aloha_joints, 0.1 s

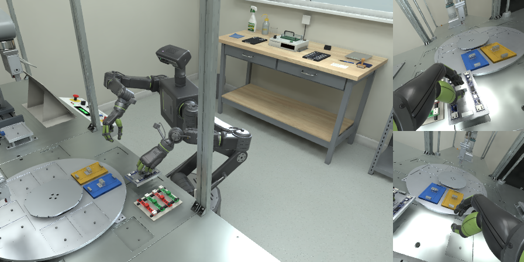R joints 103 5 -84 99 -117 71 -88, 441 177 110, 1 37 -93, 96 24 11, 26, tips 15 26 125, 24 67 126, 7 67 125, -10 40 66, -21 39 59. L joints 90 110 -79 133 74 -54 59, 373 404 54, 26 -27 -92, -91 -40 -14, 9, tips 14 -34 124, 24 -58 125, 7 -58 125, -10 -42 56, -22 -41 51. Torso joints 235. Base. Camera 650 1512 939, -37 -77 -52, -90 43 2
[1.566, 1.928, -1.386, 2.329, 1.285, -0.934, 1.036, 0.09, 0.014, -0.034, 0.124, 0.024, -0.058, 0.125, 0.007, -0.058, 0.125, -0.010, -0.042, 0.056, -0.022, -0.041, 0.051, 1.805, 0.091, -1.471, 1.727, -2.044, 1.231, -1.527, 0.27, 0.015, 0.026, 0.125, 0.024, 0.067, 0.126, 0.007, 0.067, 0.125, -0.010, 0.040, 0.066, -0.021, 0.039, 0.059, 0.235, 0.000, 0.000, 0.000]

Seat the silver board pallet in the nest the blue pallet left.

[1.547, 1.950, -1.415, 2.331, 1.306, -0.881, 0.986, 0.00, 0.017, -0.056, 0.116, 0.022, -0.047, 0.121, 0.006, -0.049, 0.120, -0.010, -0.042, 0.056, -0.022, -0.041, 0.051, 1.805, 0.091, -1.472, 1.728, -2.045, 1.232, -1.526, 0.27, 0.015, 0.026, 0.125, 0.024, 0.068, 0.126, 0.007, 0.068, 0.125, -0.010, 0.040, 0.066, -0.022, 0.039, 0.060, 0.235, 0.000, 0.000, 0.000]
